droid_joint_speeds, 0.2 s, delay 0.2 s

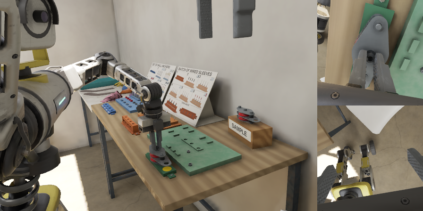R joints -22 147 49 77 -40 107 -149, 398 -243 1310, 0 0 -100, 0 -100 0, 110. L joints 106 63 -123 123 -94 71 -17, 358 260 912, 0 1 -100, 97 25 0, 12. Torso joints 431. Base. Camera 246 -583 1308, 15 95 -27, 98 -18 -9

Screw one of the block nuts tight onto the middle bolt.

[0.00, 0.01, 0.00, -0.02, 0.00, 0.01, -0.01, 0.00, -0.02, 0.03, 0.04, 0.04, -0.05, 0.04, -2.15, 1.00, -0.005, 0.000, 0.000, 0.00]
